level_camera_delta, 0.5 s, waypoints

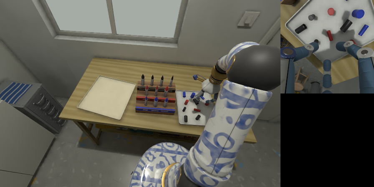R 365 605 434, -1 100 0, 94 1 33, 41, tips 0 -28 147, 25 14 147, -25 14 147. Base. Camera 751, 0 79 61, 100 0 0

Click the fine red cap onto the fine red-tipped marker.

R509571493500534500499t500500500i500500500m500500500 B500500500
